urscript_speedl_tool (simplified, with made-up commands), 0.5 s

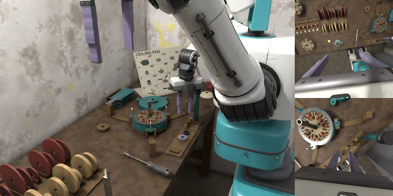R 154 516 983, -1 100 5, 98 0 22, 36. L -85 134 581, 0 100 0, 46 0 89, 128. Base. Camera 626, -1 41 91, 100 3 0

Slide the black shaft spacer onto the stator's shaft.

right: speedl(in_tool([-0.067, 0.006, 0.098, 0.00, -0.07, 0.32]), a=5)
right: rq_move(183)
left: speedl(in_tool([0.000, 0.000, 0.000, 0.00, 0.00, 0.00]), a=5)
left: rq_move(0)
set_base([0.000, 0.000, 0.000])
